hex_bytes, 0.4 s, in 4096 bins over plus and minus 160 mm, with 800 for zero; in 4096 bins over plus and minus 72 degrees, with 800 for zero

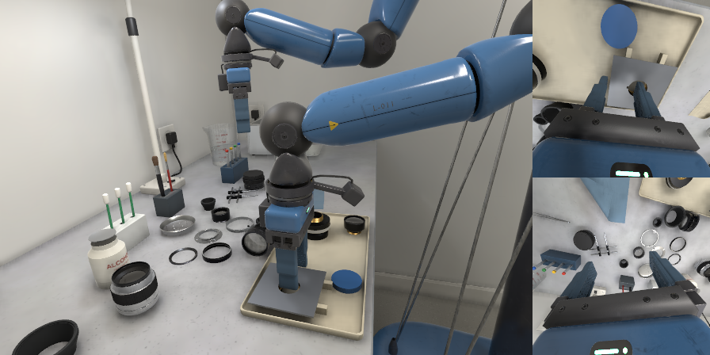R -62 114 713, 0 100 0, 8 0 -100, 94. L 23 301 404, 0 100 0, -35 0 -94, 47. Base. Camera 330, -2 33 94, 100 7 0

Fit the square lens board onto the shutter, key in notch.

800800800800800800000800800800800800800B57800800800
